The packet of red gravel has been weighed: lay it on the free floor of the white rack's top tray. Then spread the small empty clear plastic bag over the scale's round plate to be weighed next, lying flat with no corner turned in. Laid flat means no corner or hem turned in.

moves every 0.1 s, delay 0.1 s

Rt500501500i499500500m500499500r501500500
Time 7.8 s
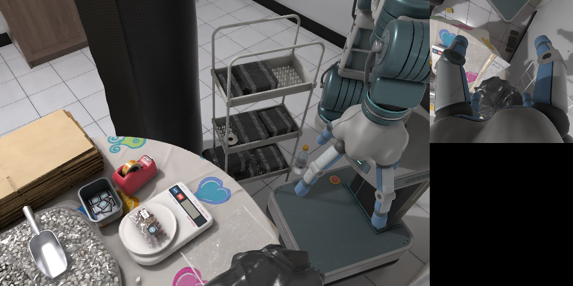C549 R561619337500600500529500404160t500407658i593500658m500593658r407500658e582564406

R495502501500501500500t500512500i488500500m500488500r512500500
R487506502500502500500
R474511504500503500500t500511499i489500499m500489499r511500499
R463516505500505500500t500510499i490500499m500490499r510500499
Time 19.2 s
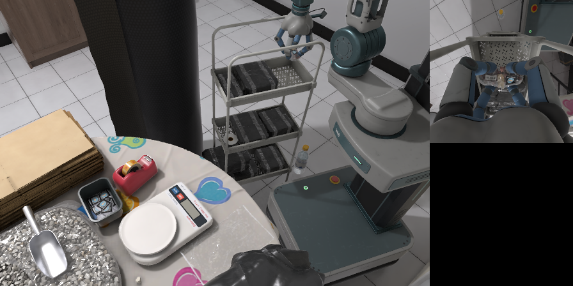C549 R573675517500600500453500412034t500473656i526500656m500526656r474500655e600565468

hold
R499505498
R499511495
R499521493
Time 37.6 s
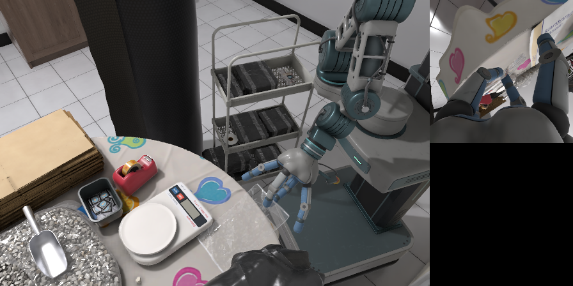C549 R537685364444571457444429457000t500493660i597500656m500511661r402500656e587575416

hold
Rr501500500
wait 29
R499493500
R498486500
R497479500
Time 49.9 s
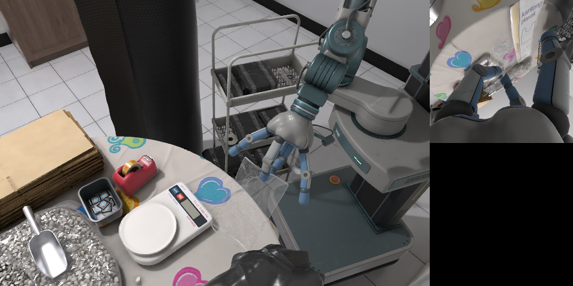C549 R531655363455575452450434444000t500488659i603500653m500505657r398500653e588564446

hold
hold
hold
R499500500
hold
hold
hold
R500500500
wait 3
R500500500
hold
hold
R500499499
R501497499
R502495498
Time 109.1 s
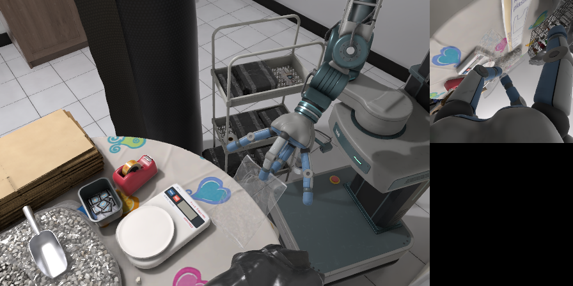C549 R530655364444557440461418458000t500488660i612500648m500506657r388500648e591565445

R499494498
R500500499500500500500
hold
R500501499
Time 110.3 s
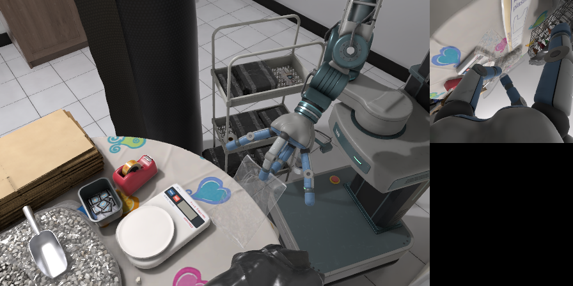C549 R530655363444557440461418458006t500486658i620500642m500511657r381500642e591566445

Rr495500496
hold
hold
hold
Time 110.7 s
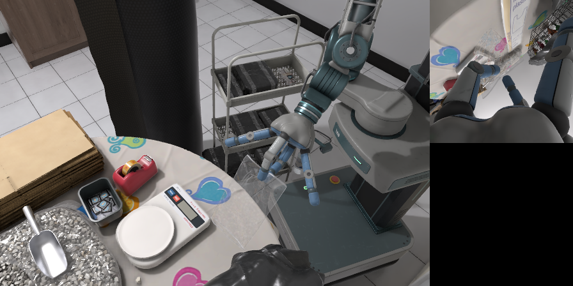C549 R530655363444557440461418458014t500483658i624500638m500516658r376500638e591566445

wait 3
R501500499
R504500496
R507499493
R510499490e506502495
R513500489
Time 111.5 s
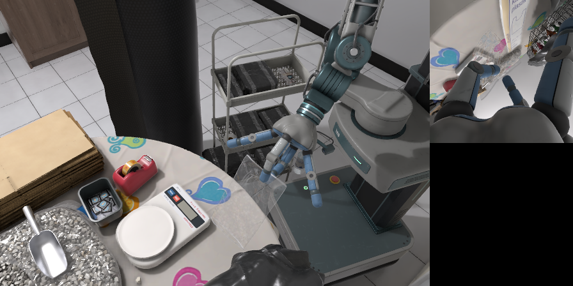C549 R532655361444558440461418458014t500483658i624500638m500516658r376500638e592566444

R513500489
R510500490
R505500494
hold
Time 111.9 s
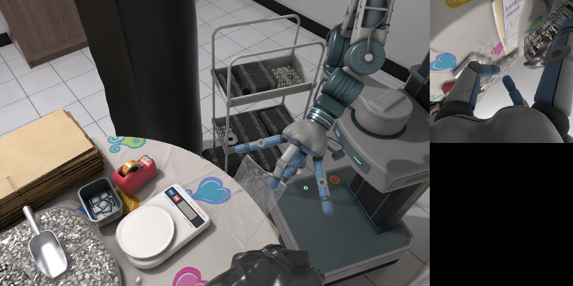C549 R537655357444558440461418458014t500483658i624500638m500516658r376500638e593566441

hold
R500500500t500505500m500495500
hold
Rt500505500m500494500
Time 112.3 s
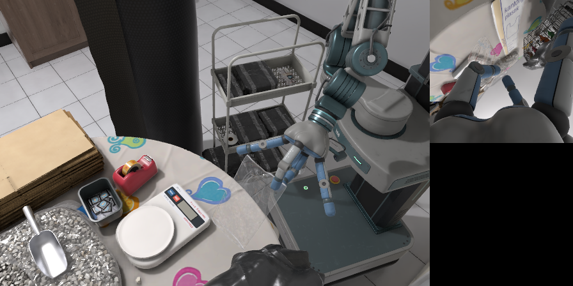C549 R537655357444557440461418458007t500487658i624500638m500513658r376500638e593566441

Rt500506500m500494500
Rt500506500m500494500
Rt500506500m500494500
Rt500507499m500493499
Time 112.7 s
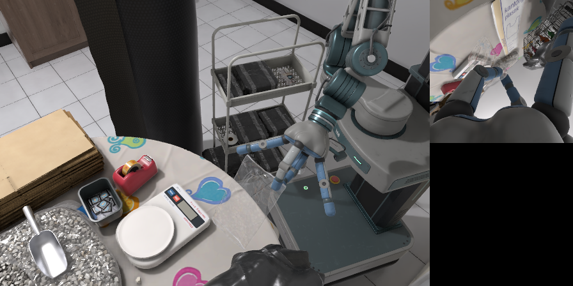C549 R537655357444558440461418458000t500491659i624500638m500509659r376500638e593566441

Rt500505498m500495498
Rt500508496i498500502m500490495r502500502
Rt500508496i496500504r504500504
Ri495500504r505500504
Ri496500504r504500504
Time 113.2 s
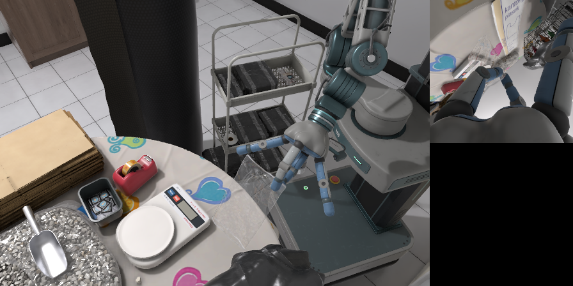C549 R537655357444558440461418458000t500492659i620500641m500509660r379500641e593566441

Ri496500503r504500503
Ri495500504r505500504
Ri497500502
Ri497500502r505500504
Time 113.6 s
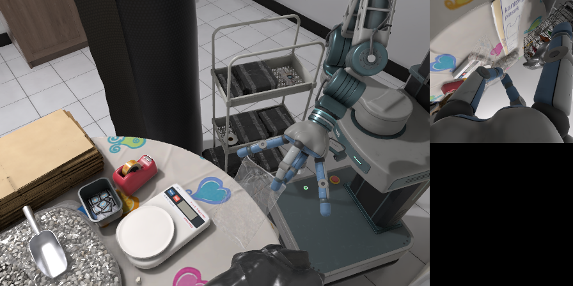C549 R537655357444557440461418458000t500492659i615500646m500509660r384500645e593566441

Ri497500502
Ri497500502r503500502
R500498500r501500501
R500497500r501500500
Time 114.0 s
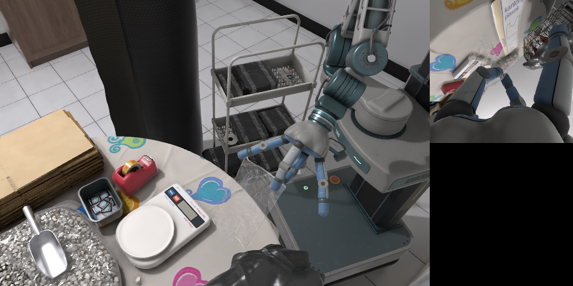C549 R537655357444558440461418458000t500492660i612500647m500509660r386500647e593566441

R500496500r501500500
R500495500m500490495
R500500500r502500501
hold
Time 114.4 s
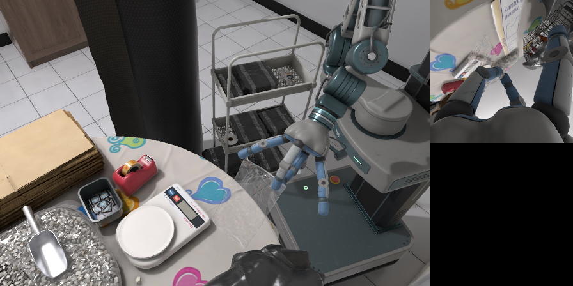C549 R537654357444557440461418458000t500491660i612500647m500508659r387500647e593566442

hold
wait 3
R501501499
hold
hold
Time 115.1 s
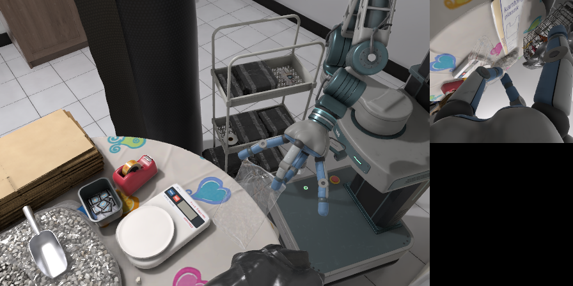C549 R537654357444557440461418458000t500491660i612500647m500508660r388500648e593566441

hold
hold
R500500500
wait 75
R500501500
R501502501
hold
R501503501
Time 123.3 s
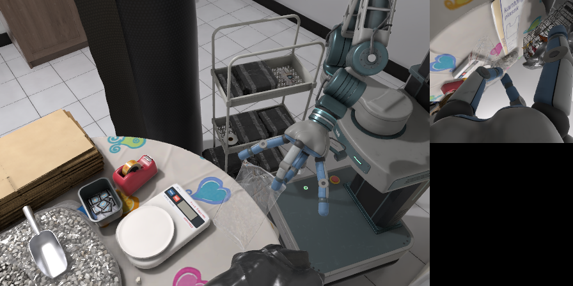C549 R537655357444557440461418458000t500492660i612500647m500509660r388500648e593566441

R501504501
R500500500500500500500
hold
hold
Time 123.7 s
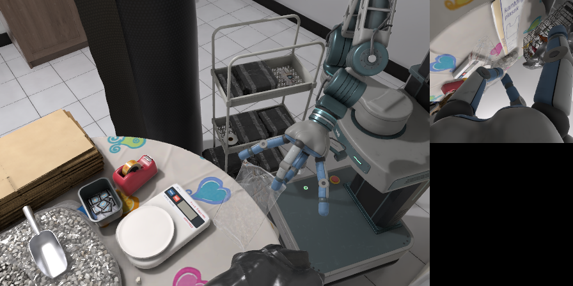C549 R537655357444557440461418458000t500492659i612500647m500510660r388500648e593566441

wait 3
R500500499
hold
hold
R500499499
hold
hold
R500498500
hold
hold
R500498500
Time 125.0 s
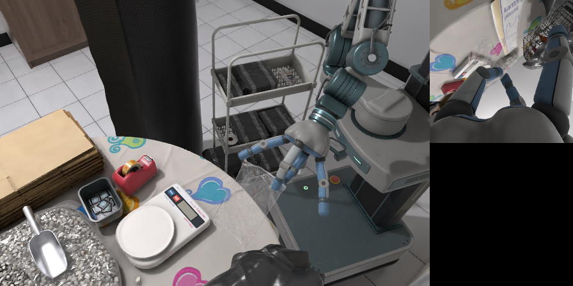C549 R537654357444557440461418458000t500491660i612500647m500508660r388500648e593566442

hold
R500498500
hold
R500497500
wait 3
R500497500
hold
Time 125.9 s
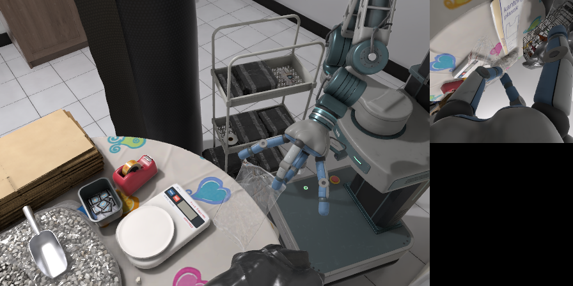C549 R537654357444557440461418458000t500490660i612500647m500507659r388500648e593566442

R500497500
hold
R500497500
hold
R500497501
hold
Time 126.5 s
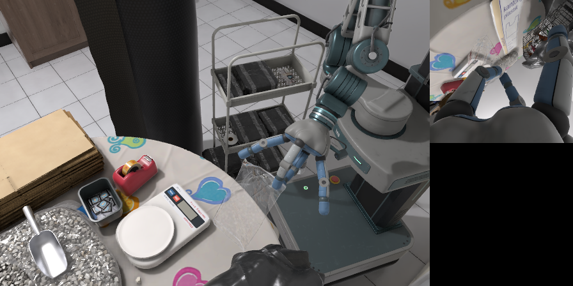C549 R537653357444557440461418458000t500488661i612500647m500506658r388500648e593566443

R500497501
hold
R500500500
hold
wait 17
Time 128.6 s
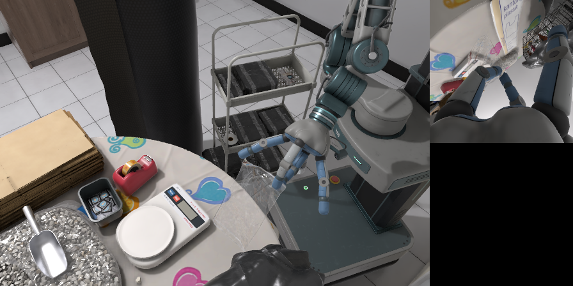C549 R537653357444557440461418458000t500489661i612500647m500506659r388500648e593566442

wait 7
R500501500
R501502501t500509495i501500499m500495497r498500499
R501503501t500502496i506500495m500502498r494500496
R501504501t500495497i510500492m500508498r489500492
Rt500493498i510500492m500508499r490500492
